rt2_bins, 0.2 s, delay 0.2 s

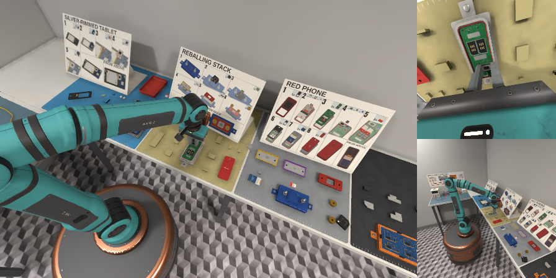R 497 -122 30, 0 0 -100, -20 98 0, 19. Camera 108 -433 780, 49 29 -82, 58 -81 6

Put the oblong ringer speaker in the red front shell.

0 128 128 128 128 128 128 176
